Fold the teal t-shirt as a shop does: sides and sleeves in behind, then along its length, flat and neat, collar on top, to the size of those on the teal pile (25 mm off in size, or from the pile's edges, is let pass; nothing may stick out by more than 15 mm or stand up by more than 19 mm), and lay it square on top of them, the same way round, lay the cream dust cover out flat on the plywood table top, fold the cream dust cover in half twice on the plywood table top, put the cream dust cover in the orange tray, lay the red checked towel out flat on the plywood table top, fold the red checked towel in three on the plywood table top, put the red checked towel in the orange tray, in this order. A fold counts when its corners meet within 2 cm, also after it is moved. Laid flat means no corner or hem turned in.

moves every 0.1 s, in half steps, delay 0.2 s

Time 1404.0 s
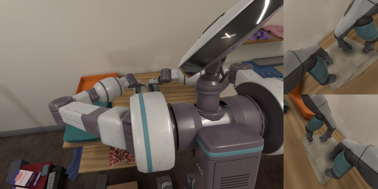C544 R510715474502600497444504583041t522527654i529589654m506589654e637643430 L476715474500600498489498401036t522469652i530415654m506412654e391638370

Rt500500499 Lt500502501i500499501m500501501
Ri501503500 Lt500504501
L500510500
Rt500499500 Lt500505502
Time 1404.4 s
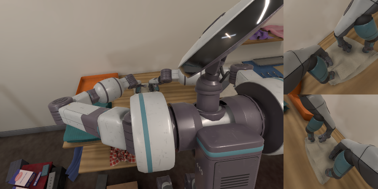C544 R510715474501600498445503583041t521527653i530589655m506589654e637644430 L477715473500600500489500401026t522462651i530418654m506415653e391638369

Li500499501
Lt500505502m500500501
Lt500504501
Lm500501501
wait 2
Rt500502500i500498500m500498500 L500512500t500497500i500504499m500503500
R499510503t500504500i500496500m500496500 L499512503t501485496i500512496m500507498
R498510505i500495500 L500512504t503472491i500520494m500511497
R497510506t500504500i500495500m500496500 L498510505t504468488i499521493m500512496
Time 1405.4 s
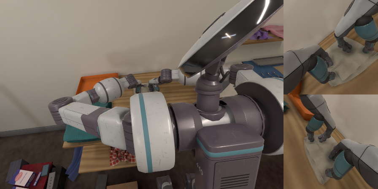C544 R510715474501600498445503583041t522527653i530589655m506588654e637644430 L477715474500600500489500401025t521464652i530420654m506417654e391638369

R497510506t500504500i500495500m500496500 L499508507m500509498
R498510505t500504500i500495500m500496500 Lt502484493i499513495m500507498
R498510505t500505500i500495500m500496500 L501508506t503483493i500515495m500506499
R497510506t500505500i500495500m500496500 L499510507t503482492i500516494m500506498
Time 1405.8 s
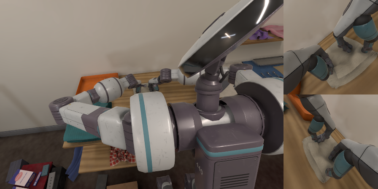C544 R509715475501600497445503583033t521529653i530583655m506583654e636644430 L477716475500600499489499401000t522444647i529432651m506429651e392638370

R497510506t500506500i500495500m500496501 L499510507t504481492i500517494m500506499
R497510506t500501500i500495500m500496501 L499510507t504480491i500517493m501506499
R497510506i500495500m500495500 L498510508t504479491i500518493
R495510507i500494500m500494500 L498512508t504478490i499518492m501506498
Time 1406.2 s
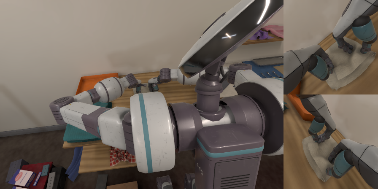C544 R508715475502600497445503583026t521531654i530577655m506579655e635644430 L477716475500600500489500401000t522444648i529433652m506432651e392638371

R498510508i500494500m500494500 L499512507t504477490i499519492m500506498
R498510508i500494500m500494500 L499512507
R498510508i500494499m500494499 L499510507t504476489m500506497
Ri500493499m500494499 Li496519491m500507497
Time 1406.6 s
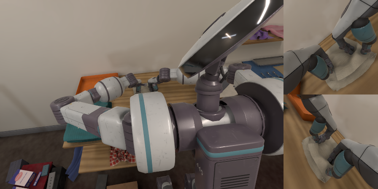C544 R508715476502600497445503583022t521528654i530571655m506572655e635644431 L477716477500600500489500401000t522444649i531434653m506434652e392639371

Ri500494500m500494500 Lt503476488
Rm500495500
Ri500496499m500495499 L498512501i497520491
Rt502517497i499492497m500496498
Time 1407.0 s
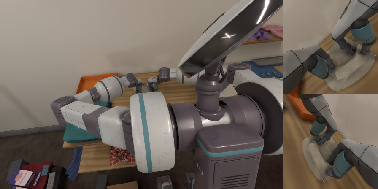C544 R507715477502600497445504583016t521528654i530564655m506566655e634644431 L477715477500600500489500401000t522443649i531434653m506437650e393639372

Rt503532492i499484493m501492496 L497510502
R501510502t505542485i498478489m501489494 Li498521490m501505498
Rt504536486i498479489m501489494
Rm501489494
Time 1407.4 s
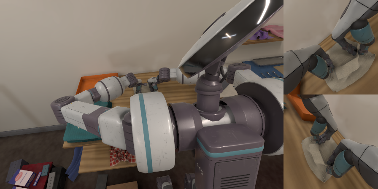C544 R508715477502600497445503583000t522539652i531557653m506561653e634644431 L477715477500600500489500401000t521443649i530434653m506437650e393639372

Rt504536486 Lt504476488i496520491
Rt504536485i498477488m500488494 Li495519491
Li497521490
Rt504536485 Lt505475488
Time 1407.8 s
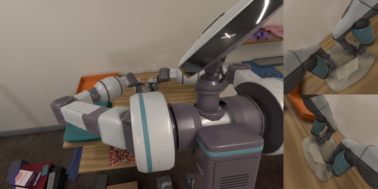C544 R507715477502600497445503583000t522541652i530559654m509561653e634644431 L477715478500600500489500401000t521443649i529433654m506438651e393639372

hold
R501508502t504537485
hold
Lm500506497
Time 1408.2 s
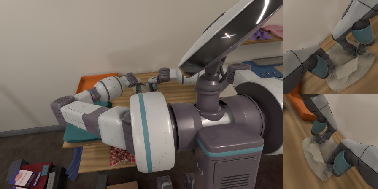C544 R507715477502600497445503583000t522541653i530559654m507560654e634644431 L477715478500600500489500401000t521443649i531434654m506437651e393638372

R501506502 L500510500i498523489
R501502502 L500506500
R502498503 L500502500t505475487
R500492504501500502500 L501494502
R500484504 L501488502
R500480504503500501500 L500482504
R499478503 L499480503
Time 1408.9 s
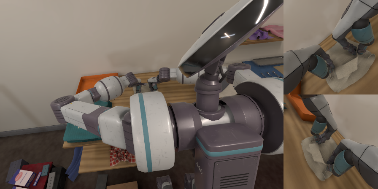C544 R507714478501600498445503583000t522541653i530559654m507560654e635643431 L477714478500600499489499401000t521442649i532434654m506437651e392638372

R499480503 L499478503
R499480503501500502500 L499480503
R499480503 L500480504
R501482502 L500482504
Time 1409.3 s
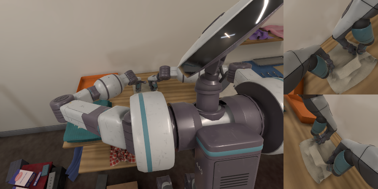C544 R507709479501600499445501583000t522541653i530559654m507560654e635642431 L477710478500600499489499401000t521442649i532434654m506438651e392636372

R499482503t504537484 L499482503
R499488503503500501500e502488503 L499488503
R499492503 L499492503
R501496502 L500496500
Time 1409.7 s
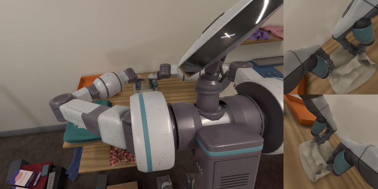C544 R507706479500600499445501583000t522541653i530559654m507556652e636640432 L477706479500600499489499401000t521442649i532434654m506438651e392635372

hold
hold
hold
hold
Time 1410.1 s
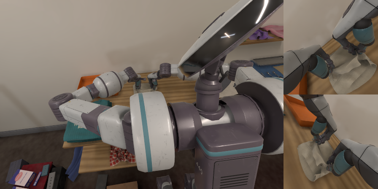C544 R507705479500600501445499583000t522541653i530559654m507556652e636639432 L477705479500600499489499401000t521442649i532434654m506438651e392635373

R500504500 L500504500
R500506500 L500506500
R499510498 L500510500
R500512500 L500510500
R500514500 L500514500501500502500
R500516500498500501500 L501514502
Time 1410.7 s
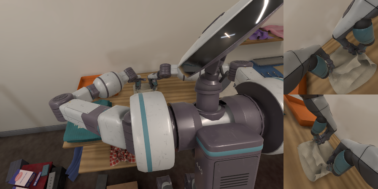C544 R507706479500600501445500583000t522541653i530559654m507556652e636640432 L477707479500600499489499401000t521442649i532434654m506438651e392636372

R499516498 L501516502
R499516498 L500516500e501500502
R499516498500498500500 L501516497
R499516498 L501514497
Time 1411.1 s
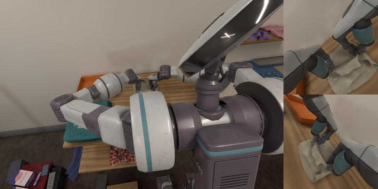C544 R507709479500600500445500583000t522541653i530559654m507556652e636642431 L477710479499600499489499401000t521442649i532434654m506438651e393637373

R500514496 L501514497
R502512495 L501514497
R502510495 L503510496
R501508497 L503508496
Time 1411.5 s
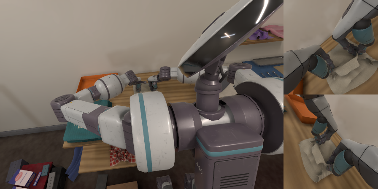C544 R507712478500600500444500583000t522541653i530559654m507556652e636643430 L477713479499600500489500401000t521442649i532434654m506438651e393637373

L501506497
hold
hold
hold
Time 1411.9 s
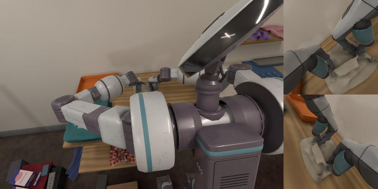C544 R507713478500600500444500583000t522541653i530559654m507556651e636644430 L477714478499600500489500401000t521442649i532434654m506438651e393638372

hold
hold
R500502500 L500502500
L500504500
hold
R500504500
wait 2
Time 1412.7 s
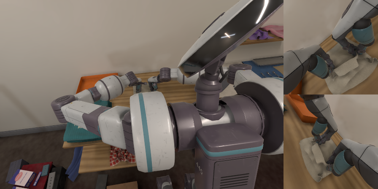C544 R507713478500600500444500583000t522541653i530559654m507556651e636644430 L477714478499600500489500401000t521442649i532434654m506438651e393638372

hold
R502502499t504533487i499481491m500496498 L499502498t504480490i497518491m501503498
R503502496t501514495i500504500m499512502 L500502496t502500499i499502498m500490502
R503502494t500492500i500524502m499527504 L499502494t500524504i500484501m500479503
R503502494t500482501i501529502m499532504 L499500494t501531505i500479501m500473504
R504500495t500476502i500525500m500524501 L499500494t501529504i499476501m500481502
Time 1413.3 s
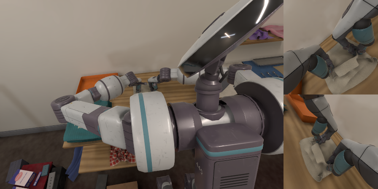C544 R508714477500600500444500583000t521544652i529562654m506561652e636644430 L477714478499600500489499401000t520443649i530432654m506433652e393638372

R506500494t500480501i500514499m500513499 L499500494i499486500m500490501
R505500493t500492500m500505499 L498500492i500495500
R503500494t500501500i500502500m500501500 L498498492i501500500
R503500494 L500500491i500501500
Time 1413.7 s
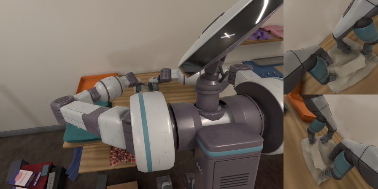C544 R508714476500600500444500583049t522521653i530590655m506591654e637645429 L477714476499600500489499401045t522474653i529408655m506410655e392638371

R504500495 L501500493i500501500
R506500494 L499502494
R503502494t500501500 L499502494
R503504494 L498504492
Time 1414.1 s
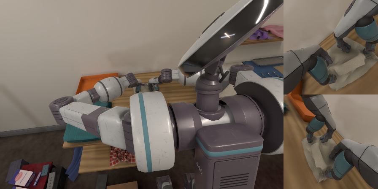C544 R509714475500600500444500583047t522524653i530591655m506591654e638645429 L477714475499600500489500401046t521475653i530408655m506409655e391638370

R503504494 L501504493
R505504493 L501504493
R503504494 L501504493
R503504496 L499506494
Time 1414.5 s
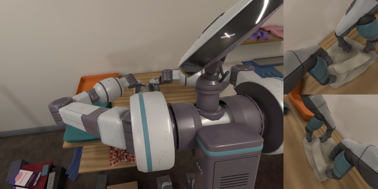C544 R510714474500600500444500583046t522525653i530591655m506591654e639645428 L477715474499600500489500401046t521475653i530409655m506409655e391638369

R501504497 Lm500500499
L499504498
Rt499498500
hold
